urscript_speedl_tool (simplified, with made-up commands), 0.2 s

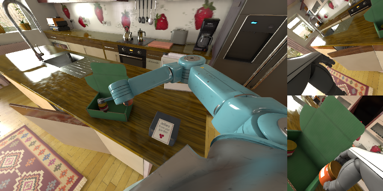R -91 377 384, 0 98 21, -2 -21 98, 50, tips 15 13 125, 22 78 125, 4 78 125. L -547 216 -13, 0 100 0, 52 0 -85, 96, tips 15 12 123, 21 -106 124, 4 -106 125. Base. Head -32 43. Camera 521, 0 68 74, 100 0 0

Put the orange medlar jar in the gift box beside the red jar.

right: speedl(in_tool([0.226, 0.049, 0.020, 0.00, 0.00, 0.00]), a=5)
right: rq_move(163)
right: set_thumb([0.000, 0.000, 0.000])
right: set_index([0.000, 0.000, 0.000])
right: set_middle([0.000, 0.000, 0.000])
left: speedl(in_tool([0.000, 0.000, 0.000, 0.00, 0.00, 0.00]), a=5)
left: rq_move(0)
left: set_thumb([0.000, 0.000, 0.000])
left: set_index([0.000, 0.000, 0.000])
left: set_middle([0.000, 0.000, 0.000])
set_base([0.000, 0.000, 0.00])
set_head([0.00, 0.00])
